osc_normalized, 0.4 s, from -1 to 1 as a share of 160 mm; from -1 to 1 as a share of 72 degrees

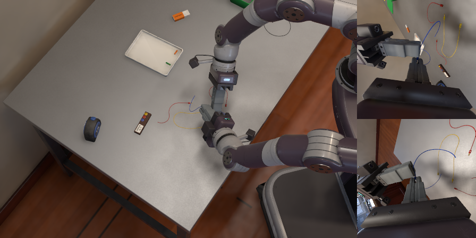R 455 -246 142, 28 61 -74, 2 -78 -63, 4. L 492 -238 154, 13 -90 -41, 46 42 -78, 4. Camera 726 368 1590, -9 -38 -92, -97 24 0

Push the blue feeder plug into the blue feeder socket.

[0.026, -0.014, 0.021, -0.003, -0.002, 0.000, 1.00, 0.000, 0.000, 0.000, 0.000, 0.000, 0.000, 1.00]
